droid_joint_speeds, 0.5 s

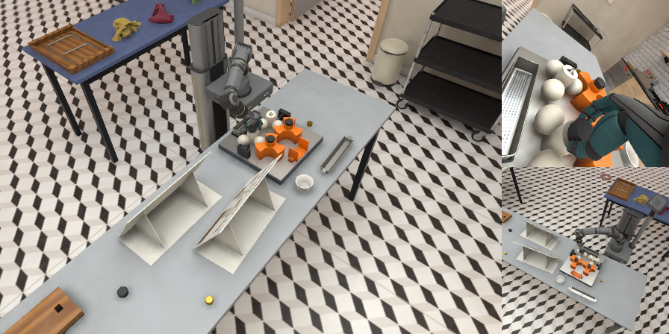R joints 38 37 -26 70 50 93 -118, 401 -303 136, 2 0 -100, 62 78 1, 32, tips 13 16 104, 20 60 105, 5 61 106. Torso joints 471. Base. Camera 1198 -1328 1334, -41 52 -75, 78 62 1

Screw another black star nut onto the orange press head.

[-0.14, -0.26, -0.11, 0.40, 0.08, -0.44, 0.41, 0.79, 0.000, 0.000, 0.000, 0.000, 0.000, 0.000, 0.000, 0.000, 0.000, 0.000, 0.000, 0.000, 0.000]
